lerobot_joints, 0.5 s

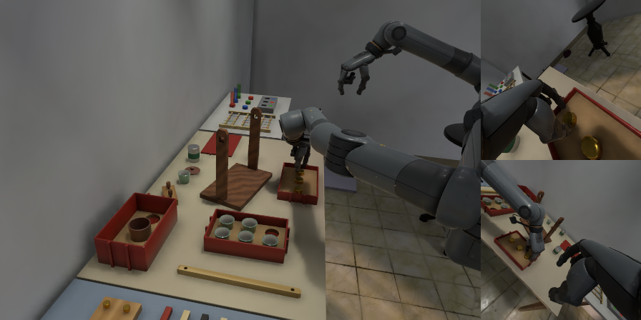R joints 141 121 -118 113 112 -74 -10, 481 -421 305, 0 -1 -100, 88 48 -1, 28, tips 17 15 123, 26 76 125, 6 43 74, -13 40 67. L joints 93 0 -82 46 114 -49 -33, 575 -263 49, 0 0 -100, -5 100 0, 18, tips 16 -22 123, 26 -70 125, 6 -43 70, -13 -40 63. Torso joints 521. Base. Camera 239 816 636, 42 -78 -46, -87 -49 4
{"right_j1.pos": 141.1, "right_j2.pos": 121.3, "right_j3.pos": -118.1, "right_j4.pos": 113.1, "right_j5.pos": 112.1, "right_j6.pos": -73.8, "right_j7.pos": -10.1, "right_grip.pos": 29, "right_thumb_x.pos": 16.7, "right_thumb_y.pos": 15.3, "right_thumb_z.pos": 123.1, "right_index_x.pos": 26.2, "right_index_y.pos": 76.4, "right_index_z.pos": 124.7, "right_middle_x.pos": 5.6, "right_middle_y.pos": 43.3, "right_middle_z.pos": 74.4, "right_ring_x.pos": -13.1, "right_ring_y.pos": 40.2, "right_ring_z.pos": 66.8, "left_j1.pos": 93.2, "left_j2.pos": -0.2, "left_j3.pos": -81.9, "left_j4.pos": 45.6, "left_j5.pos": 114.3, "left_j6.pos": -49.0, "left_j7.pos": -32.8, "left_grip.pos": 19, "left_thumb_x.pos": 16.2, "left_thumb_y.pos": -22.4, "left_thumb_z.pos": 123.3, "left_index_x.pos": 25.7, "left_index_y.pos": -70.4, "left_index_z.pos": 124.8, "left_middle_x.pos": 5.6, "left_middle_y.pos": -43.4, "left_middle_z.pos": 70.2, "left_ring_x.pos": -13.2, "left_ring_y.pos": -40.3, "left_ring_z.pos": 63.1, "t1.pos": 521.1, "forward.pos": 0.0, "left.pos": 0.0, "turn_left.pos": 0.0}

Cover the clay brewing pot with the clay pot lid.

{"right_j1.pos": 141.0, "right_j2.pos": 121.2, "right_j3.pos": -118.1, "right_j4.pos": 113.1, "right_j5.pos": 112.1, "right_j6.pos": -73.7, "right_j7.pos": -10.2, "right_grip.pos": 29, "right_thumb_x.pos": 15.9, "right_thumb_y.pos": 15.2, "right_thumb_z.pos": 123.1, "right_index_x.pos": 26.0, "right_index_y.pos": 76.4, "right_index_z.pos": 124.7, "right_middle_x.pos": 5.6, "right_middle_y.pos": 43.3, "right_middle_z.pos": 74.5, "right_ring_x.pos": -13.2, "right_ring_y.pos": 40.2, "right_ring_z.pos": 66.2, "left_j1.pos": 99.4, "left_j2.pos": 3.7, "left_j3.pos": -79.6, "left_j4.pos": 48.9, "left_j5.pos": 116.6, "left_j6.pos": -53.3, "left_j7.pos": -29.6, "left_grip.pos": 20, "left_thumb_x.pos": 16.7, "left_thumb_y.pos": -21.8, "left_thumb_z.pos": 123.3, "left_index_x.pos": 25.5, "left_index_y.pos": -70.3, "left_index_z.pos": 124.8, "left_middle_x.pos": 5.6, "left_middle_y.pos": -43.6, "left_middle_z.pos": 74.9, "left_ring_x.pos": -13.1, "left_ring_y.pos": -40.5, "left_ring_z.pos": 66.8, "t1.pos": 521.4, "forward.pos": 0.0, "left.pos": 0.0, "turn_left.pos": 0.0}
